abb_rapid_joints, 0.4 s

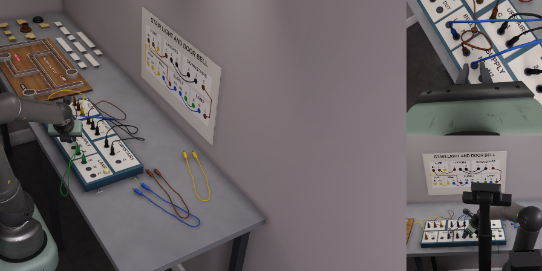R joints -30 -16 2 140 33 31 -55, 310 239 59, 25 47 -84, 89 -46 0, 26. Torso joints 342. Base. Camera -151 -1177 1168, 49 64 -59, 83 -55 9
MoveAbsJ [-29.8,-15.9,1.9,140.0,32.6,31.2,-55.2], vmax, fine, tool0;
g_MoveTo 25.6;
Set_torso [341.9];
Set_base [0.0,0.0,0.0];

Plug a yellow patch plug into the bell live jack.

MoveAbsJ [-28.9,-17.1,1.9,139.8,31.4,33.4,-54.3], vmax, fine, tool0;
Set_base [0.0,-0.1,0.0];
